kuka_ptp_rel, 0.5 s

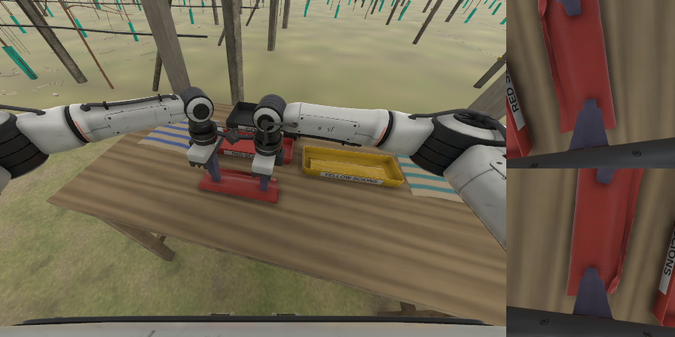R joints 84 17 -90 89 -96 88 -4, 462 -35 27, 0 0 -100, 97 -24 0, 0. L joints 87 29 -93 88 87 -85 -44, 498 124 27, 0 0 -100, -97 24 0, 0. Torso joints 356. Base. Head 0 49. Camera 148 0 472, 66 0 -75, 0 -100 0

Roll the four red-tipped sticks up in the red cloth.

R: PTP_REL {A1 -0.18, A2 0.17, A3 -0.13, A4 2.85, A5 -0.23, A6 0.12, A7 2.68}
L: PTP_REL {A1 -0.15, A2 1.85, A3 0.01, A4 3.89, A5 -0.40, A6 -0.06, A7 2.05}
L: GRIP(0.2)
